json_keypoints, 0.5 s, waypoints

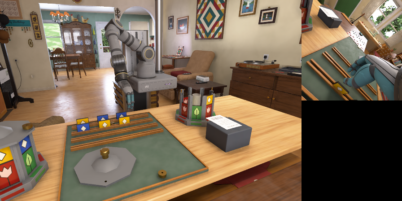R 476 -251 105, 0 0 -100, 100 -2 0, 17, tips 13 24 105, 18 55 105, 3 54 105. Base. Camera 1210 -458 381, -87 37 -32, 40 92 -2
{"arm": {"points": [476.2, -250.7, 225.2, 457.1, -250.2, 105.2, 494.5, -250.9, 105.1], "thumb": [12.9, 24.3, 104.8], "index": [17.6, 54.5, 105.3], "middle": [3.0, 54.1, 104.7]}, "base": [0.0, 0.0, 0.000]}

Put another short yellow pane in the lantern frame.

{"arm": {"points": [467.2, -274.8, 193.9, 448.0, -274.6, 74.0, 485.8, -275.6, 73.9], "thumb": [12.9, 24.1, 105.0], "index": [17.6, 55.1, 105.0], "middle": [3.0, 54.2, 104.7]}, "base": [0.0, -0.1, 0.000]}
